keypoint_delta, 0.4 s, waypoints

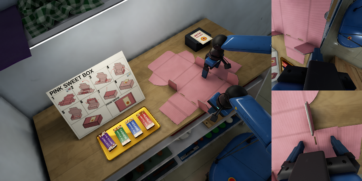R 256 911 786, -9 99 10, 77 0 64, 94. L 197 873 503, -23 93 29, 59 37 -71, 0. Base. Camera 927, -15 78 61, 98 19 0

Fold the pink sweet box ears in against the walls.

R500515500497500497503501503 L478478527503501496497498503 B500500500
